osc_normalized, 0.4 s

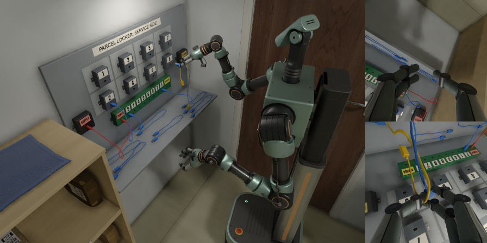R 644 -259 1178, 82 14 -56, 7 94 34, 0, tips 0 -5 142, 12 18 148, -12 -5 140. L 468 205 892, 78 -19 -60, -10 91 -41, 26, tips 0 22 145, 12 -22 147, -12 -21 146. Base. Camera 86 1007 1849, 33 -71 -62, -92 -38 -5

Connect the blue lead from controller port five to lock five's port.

[0.000, 0.000, 0.000, 0.000, 0.000, 0.000, 1.00, 0.000, 0.000, 0.000, 0.000, 0.000, 0.000, 0.000, 0.000, 0.000, 0.000, 0.000, 0.000, 0.000, 0.000, 0.000, 0.58, 0.000, 0.000, 0.000, 0.000, 0.000, 0.000, 0.000, 0.000, 0.000, 0.000, 0.000, 0.000]
